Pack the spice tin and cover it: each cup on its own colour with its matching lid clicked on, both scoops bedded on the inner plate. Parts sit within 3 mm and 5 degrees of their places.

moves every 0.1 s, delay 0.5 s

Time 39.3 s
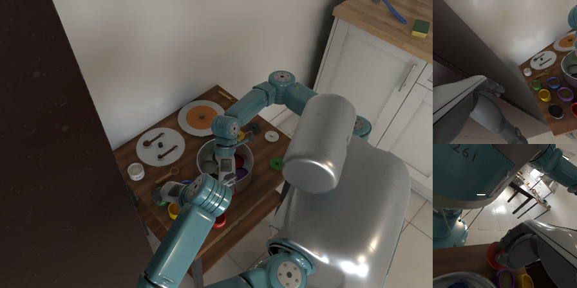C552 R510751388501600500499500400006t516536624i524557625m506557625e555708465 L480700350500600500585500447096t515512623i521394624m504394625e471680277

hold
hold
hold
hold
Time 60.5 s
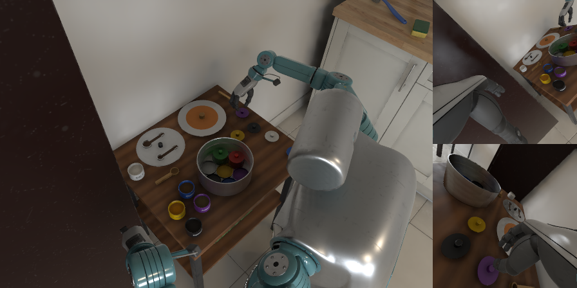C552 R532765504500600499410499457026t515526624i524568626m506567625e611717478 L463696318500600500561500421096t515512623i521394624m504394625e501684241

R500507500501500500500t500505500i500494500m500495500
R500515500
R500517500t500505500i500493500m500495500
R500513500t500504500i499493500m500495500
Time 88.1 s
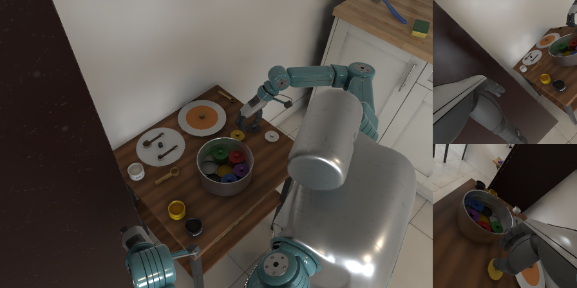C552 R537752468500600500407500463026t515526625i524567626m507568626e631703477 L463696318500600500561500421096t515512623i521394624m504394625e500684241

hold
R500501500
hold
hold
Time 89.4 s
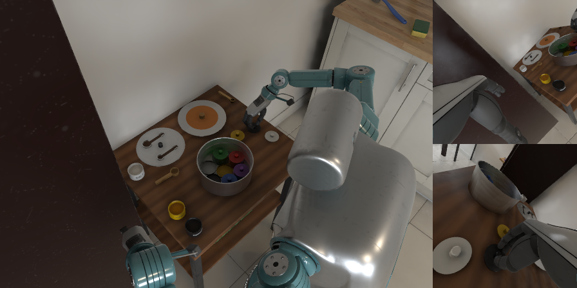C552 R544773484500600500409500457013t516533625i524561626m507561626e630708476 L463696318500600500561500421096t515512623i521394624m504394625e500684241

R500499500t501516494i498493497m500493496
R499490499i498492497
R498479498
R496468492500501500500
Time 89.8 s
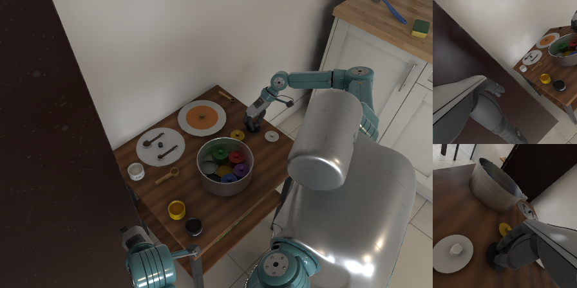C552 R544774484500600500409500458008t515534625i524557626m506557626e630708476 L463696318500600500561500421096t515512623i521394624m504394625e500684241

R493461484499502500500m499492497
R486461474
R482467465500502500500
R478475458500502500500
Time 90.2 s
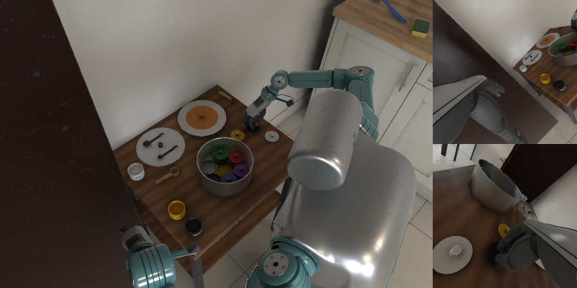C552 R543770484500600500409500458006t515536624i523557625m507557625e630707477 L463696318500600500561500421096t515512623i521394624m504394625e500684241

R476482455500502500500
R476488454
R476493453499502500500
R475495452
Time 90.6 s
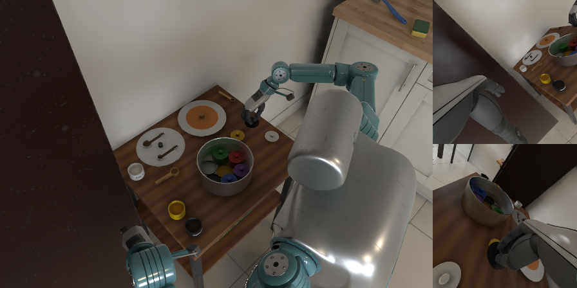C552 R538755473500600500408500460006t515536624i523557625m506557625e630704477 L463696318500600500561500421096t515512623i521394624m504394625e500684241

R474496451499502501500e459518500
R475497451500502501500
R475497452500502500500
R475498452499502500500
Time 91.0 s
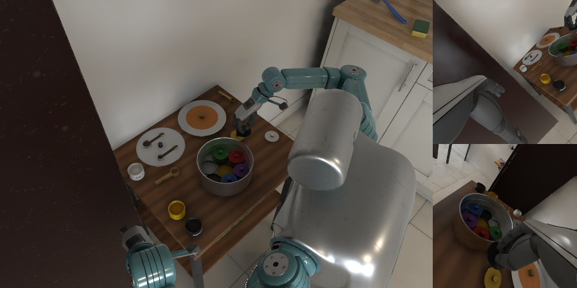C552 R529749456500600501408501462006t515536624i523557625m506557625e622708479 L463696318500600500561500421096t515512623i521394624m504394625e500684241

R475498452499502500500
R476497452500502500500
R475497452500502501500
R475497452500502501500
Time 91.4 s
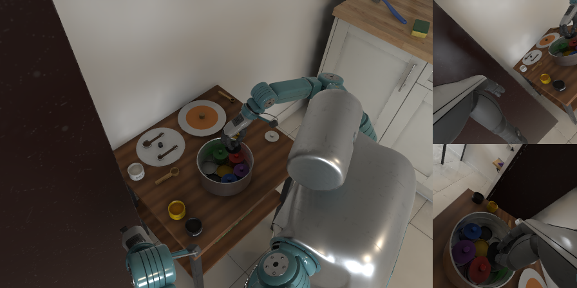C552 R517747433500600500406500465006t515536624i523557625m506557625e599718478 L463696318500600500561500421096t515512623i521394624m504394625e500684241

R475498452
R475499452500502500500
R476501452
R476505453500502500500
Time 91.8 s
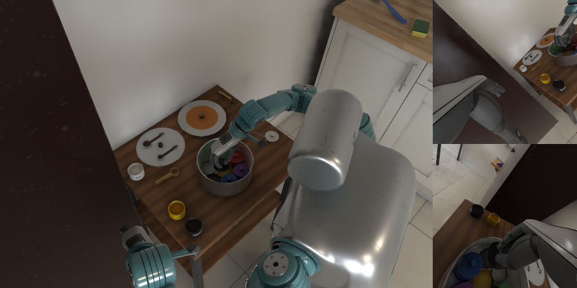C552 R506746413500600500405500468006t515536624i523557625m506557625e577724470 L463696318500600500561500421096t515512623i521394624m504394625e500684241

R476510454e469500463
R478518457500502501500e477504465
R481526463e485509469
R488530475499501501500
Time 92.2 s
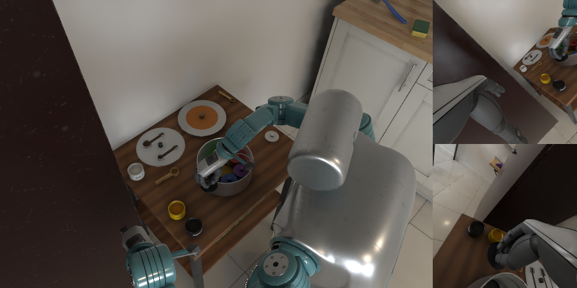C552 R496746392501600500405500470006t515536624i523557625m506557625e557726456 L463696318500600500561500421096t515512623i521394624m504394625e500684241

R494529488
R498518496
hold
R500501500500501500500
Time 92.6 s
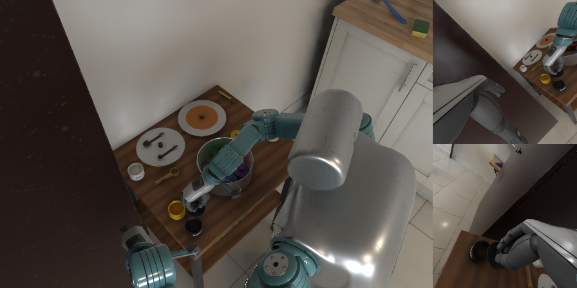C552 R486753374500600500404500473006t515536624i523557625m506557625e546727440 L463696318500600500561500421096t515512623i521394624m504394625e500684241

hold
hold
R501507501500500501500
R502514502499500502500
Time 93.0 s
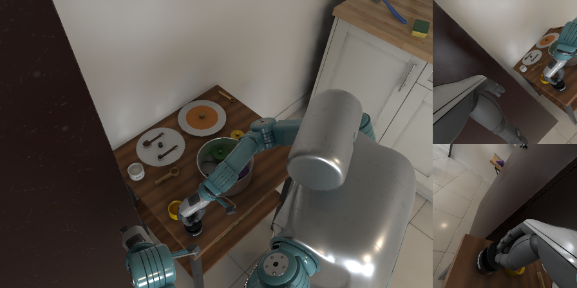C552 R485761371500600500404500473006t515536624i523557625m506557625e547731437 L463696319500600500561500421096t515512623i521394624m504394625e500684241

R502514502499500502500
R501511501
R500509500
R500509500
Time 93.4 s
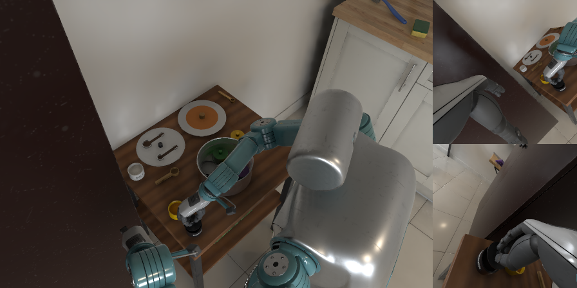C552 R484761371500600500403500474006t515536624i523557625m506557625e547731437 L463696318500600500561500421096t515512623i521394624m504394625e500684241

R500511500
R500513501
R500513501
hold
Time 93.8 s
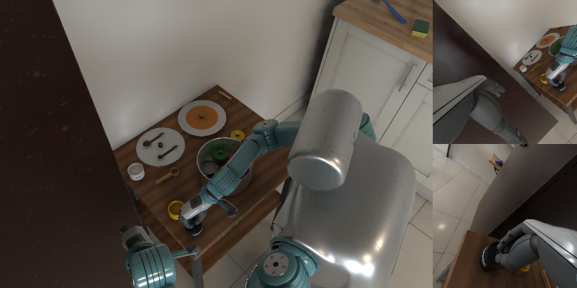C552 R485767371497600499403497474006t515536624i523557625m506557625e549734438 L463696318500600500561500421096t515512623i521394624m504394625e500684241

hold
R501506501
R501498501
R501488501501502500500
R501476503500505500500e493489501
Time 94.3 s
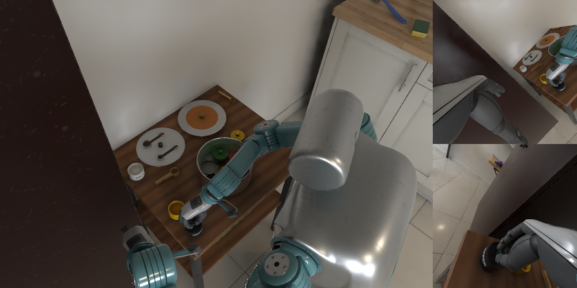C552 R485767371497600498403497474006t515536624i523557625m506557625e550735438 L464696318500600500561500421096t515512623i521394624m504394625e500684241

R503469510500511500500e493487503
R505467518500517500500e495488504
R508470524500520500500
R510475529500520500500
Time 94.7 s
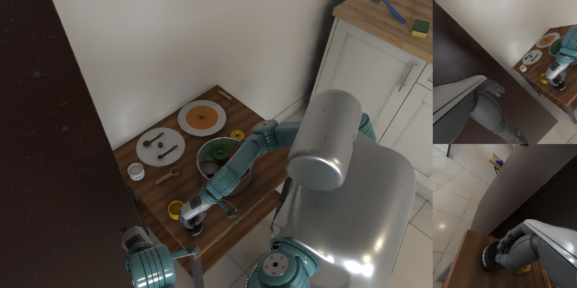C552 R485766371498600499403498475006t515536624i523557625m506557625e550735438 L463696318500600500561500421096t515512623i521394624m504394625e500684241

R511480532500520499500e500485516
R511483534500520499500e500476522
R511485535501520499500e501472525
R512486536500520499500e504471524
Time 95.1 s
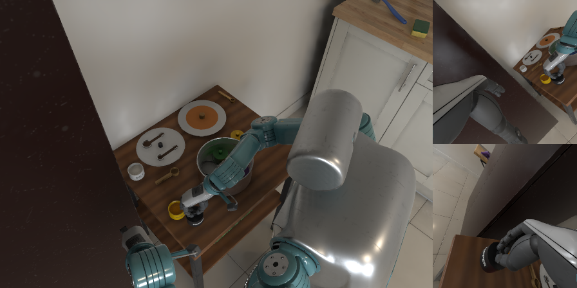C552 R487752378498600499400498497006t515536624i523557625m506557625e547729440 L463696318500600500561500421096t515512623i521394624m504394625e500684241

R512488536500520499500e506472524
R512489536500520499500e508472522
R512491537500520499500e510472521
R511494536500519499500e511474520
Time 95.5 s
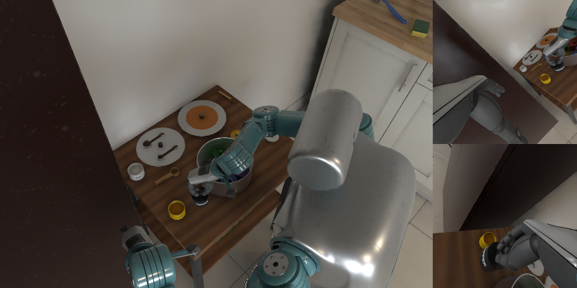C552 R492745392498600500403498526006t515536624i523557625m506557625e548721448 L463696318500600500561500421096t515512623i521394624m504394625e500684241

R510504531500518499500e510482515
R508512523500516499500e508490510
R504510513500510499500e504496504
hold
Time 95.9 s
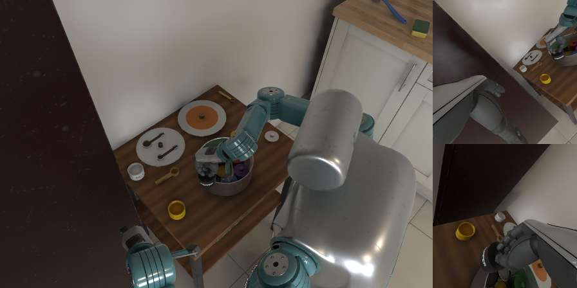C552 R497740406499600500413499550006t515536624i523557625m506557625e550712456 L463696318500600500561500421096t515512623i521394624m504394625e500684241

hold
R500500499
hold
R500508499501500501500e500499500
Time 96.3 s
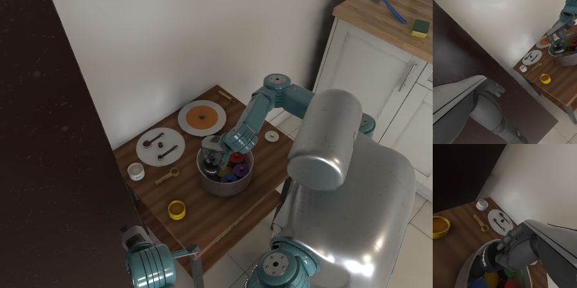C552 R501743418500600500429500570006t515536624i523557625m506557625e555704463 L463696318500600500561500421096t515512623i521394624m504394625e500684241

R501523499502500502500e500497501
R501534499502500502500e500496501
R501539500e501504500
R500535500e502512498
R500528500e502514498
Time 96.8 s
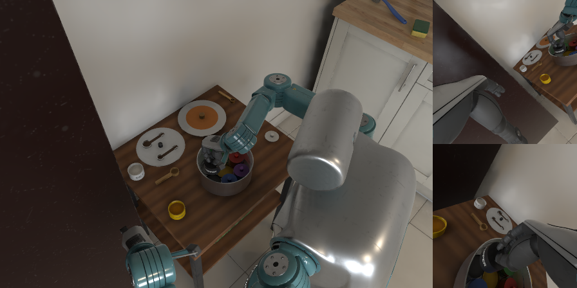C552 R501743418500600500429500571006t515536624i523557625m506557625e555704463 L463696318500600500561500421096t515512623i521394624m504394625e500684241

R500519500e501510499
R500514499e501507499
R500509500
hold
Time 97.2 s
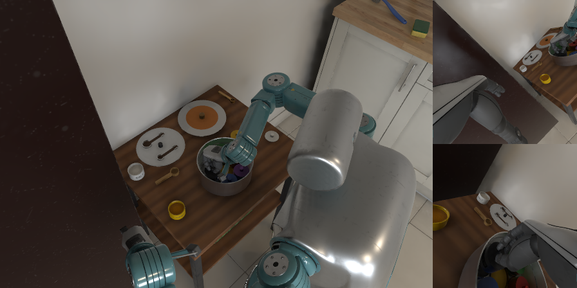C552 R501758418498600502429497571006t515536624i523557625m506557625e555704463 L463696318500600500561500421096t515512623i521394624m504394625e500684241

R500501500
hold
hold
Rt501508498i499496499m500496498
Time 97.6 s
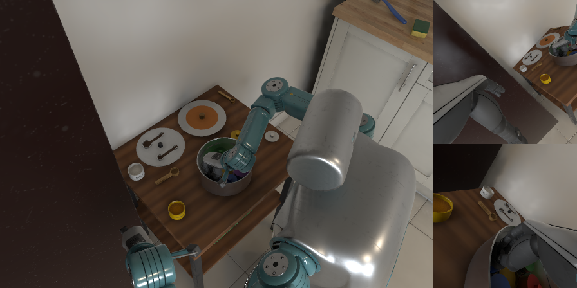C552 R501766418498600502429497571006t515536624i523557625m506557625e556709462 L463696318500600500561500421096t515512623i521394624m504394625e501684241

R500499500t500499500i500499500m500499500
Ri500501500m500501500
Rt500499500i500502500m500502500
R500499500t500499500i500502500m500503500
R500498500t500498500i500503500m500503500
R500492500t500492500i500508500m500509500
R501486501t500493500
R507481508500498500500t500496500m500505500
R514478515500494500500
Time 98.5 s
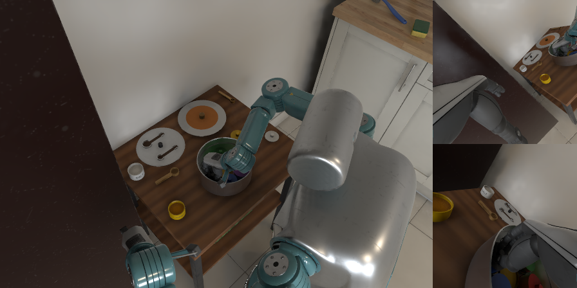C552 R501766418498600502429497571010t515534624i524559626m506558626e556709462 L463696318500600500561500421096t515512623i521394624m504394625e501684241

R518480520500489500500
R520485522500484499500e539482528
R520488524500481499500e546483527
R521490524500481499500e551486525
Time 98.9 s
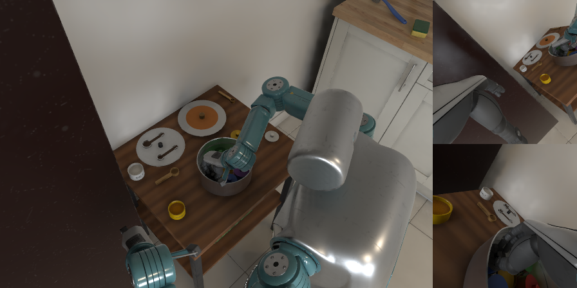C552 R501763418498600502429497571023t515528624i524566626m506566626e556708463 L463696318500600500561500421096t515512623i521394624m504394625e501684241

R522491524500481500500e555488520
R521491524500481500500
R521491524500481499500
R521492524500481499500
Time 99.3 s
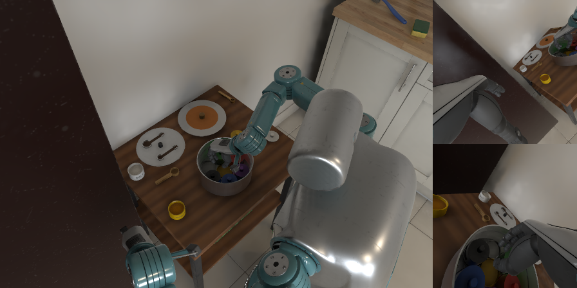C552 R508755426498600502419497559026t515527624i524567626m506567626e568702472 L463696318500600500561500421096t515512623i521394624m504394625e501684241

R522492524500481499500
R522492524500481499500
R521492524500480499500
R521492524500480500500
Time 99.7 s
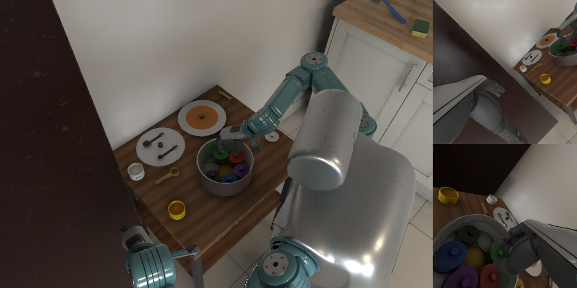C552 R517750436498600501406497534026t515527624i524567626m506567626e591696481 L463696318500600500561500421096t515512623i521394624m504394625e500684241

R521492524500481500500
R522492525500481499500
R521493525500480499500
R521493524500480499500
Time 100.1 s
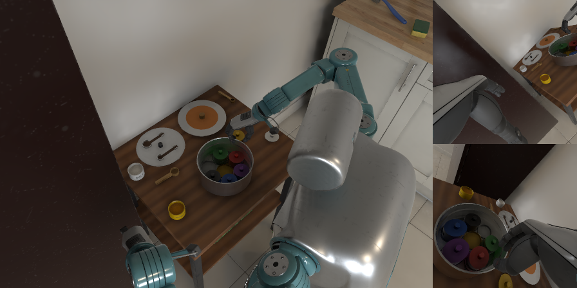C552 R527746447499600501400499503026t515527624i524567626m506567626e619693481 L463696318500600500561500421096t515512623i521394624m504394625e500684241

R522493523501480499500
R522492523501481500500
R520493522500481500500
R518494520500483499500
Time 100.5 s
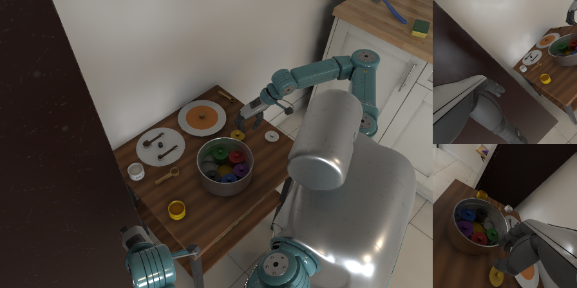C552 R535743456499600500402499479026t515527624i524567626m506567626e629692478 L463696318500600500561500421096t515512623i521394624m504394625e500684241

R511496512500489499500
hold
hold
R500500500
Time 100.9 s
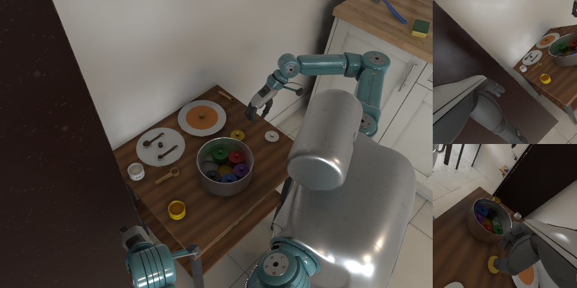C552 R546740468499600500414499450026t515527624i524567626m506567626e637692475 L463696318500600500561500421096t515512623i521394624m504394625e500684241

hold
B501498505
B504492519
B507485536
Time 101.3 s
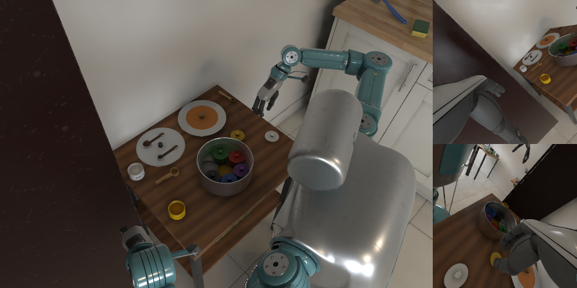C552 R550738472499600500421499439026t515527624i524567626m506567626e636692475 L463696318500600500561500421096t515512623i521394624m504394625e500684241

B510480548
B510479552
B509482545
B506488530
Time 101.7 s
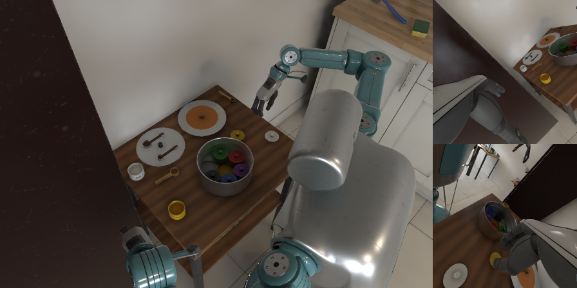C552 R547738472500600500423500437026t515527624i524567626m506567626e633692478 L464696316500600500563500422096t515512623i521394624m504394625e503684240

B502495512
hold
hold
hold
